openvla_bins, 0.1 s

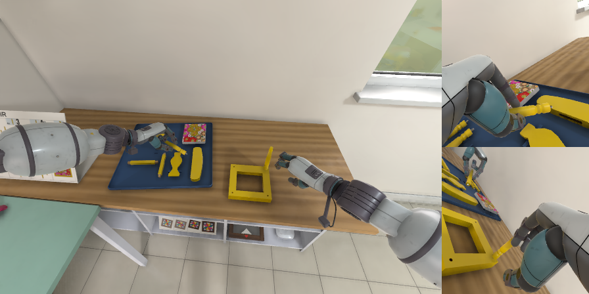R 247 97 693, -11 18 98, -60 -80 7, 46, tips 22 25 153, 30 91 154, 5 91 154. L -223 -12 836, 43 48 77, -47 84 -26, 4, tips 22 -39 153, 24 -73 155, 9 -55 82. Base. Head 6 46. Camera 685, 0 -69 -72

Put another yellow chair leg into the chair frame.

128 128 128 128 128 128 98 128 128 128 128 128 128 128 128 128 144 133 119 141 133 142 0 129 127 127 129 129 127 128 128 128 128 128 128 128 128
